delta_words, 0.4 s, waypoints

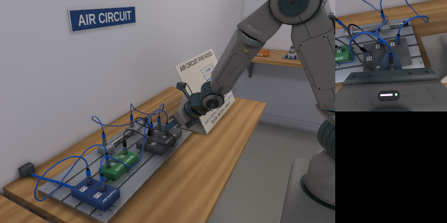R 4 437 840, -60 70 39, 55 0 84, 11. Base. Camera 516, 0 41 91, 100 0 0

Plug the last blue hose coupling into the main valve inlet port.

R right 0 tipaway 0 open 15 B500500500
